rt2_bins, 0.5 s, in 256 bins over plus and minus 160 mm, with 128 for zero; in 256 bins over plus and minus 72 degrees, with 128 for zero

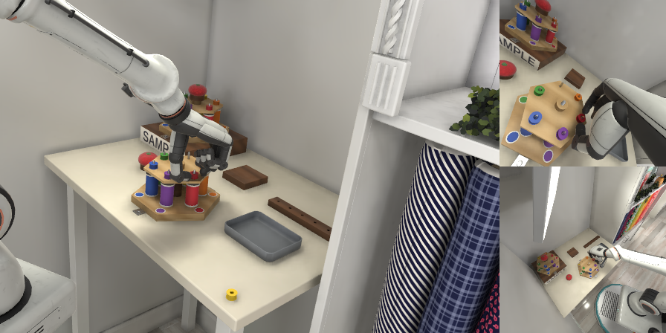R 505 -180 88, 3 -2 -100, 91 -42 3, 14, tips 24 41 155, 24 91 157, 9 62 99, -14 58 87, -32 58 78. Camera -412 -619 587, 86 30 -41, 37 -92 12

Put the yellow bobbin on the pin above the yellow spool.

0 85 92 131 128 129 127 212 127 123 128 127 134 128 128 128 132 128 128 132 128 128 131
